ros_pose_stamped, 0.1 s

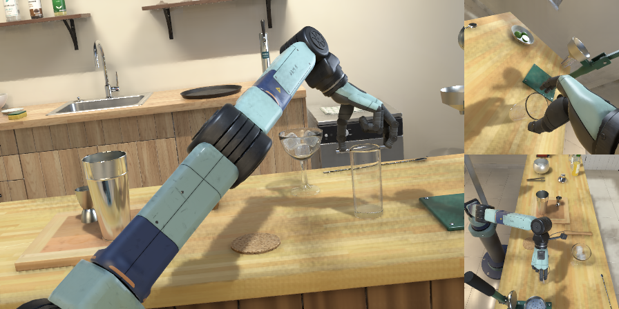R 534 565 159, 0 0 -100, 100 0 0, 79, tips 15 1 125, 23 94 126, 6 95 125, -10 40 66, -22 39 59. Camera 288 -679 469, -3 97 -24, 99 0 -11
pose: {position: {x: 0.5341, y: 0.5653, z: 0.1591}, orientation: {x: -0.706, y: -0.709, z: 0.002, w: 0.000}}
gripper: {position: 0.0789}
thumb: {thumb_x: 0.0151, thumb_y: 0.0007, thumb_z: 0.1247}
index: {index_x: 0.0235, index_y: 0.0945, index_z: 0.1256}
middle: {middle_x: 0.0060, middle_y: 0.0947, middle_z: 0.1253}
ring: {ring_x: -0.0097, ring_y: 0.0403, ring_z: 0.0659}
little: {little_x: -0.0216, little_y: 0.0390, little_z: 0.0591}

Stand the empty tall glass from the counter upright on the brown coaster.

pose: {position: {x: 0.5351, y: 0.5654, z: 0.1375}, orientation: {x: -0.706, y: -0.708, z: 0.000, w: 0.000}}
gripper: {position: 0.0816}
thumb: {thumb_x: 0.0151, thumb_y: -0.0016, thumb_z: 0.1243}
index: {index_x: 0.0234, index_y: 0.0952, index_z: 0.1257}
middle: {middle_x: 0.0061, middle_y: 0.0947, middle_z: 0.1253}
ring: {ring_x: -0.0097, ring_y: 0.0408, ring_z: 0.0663}
little: {little_x: -0.0215, little_y: 0.0390, little_z: 0.0589}
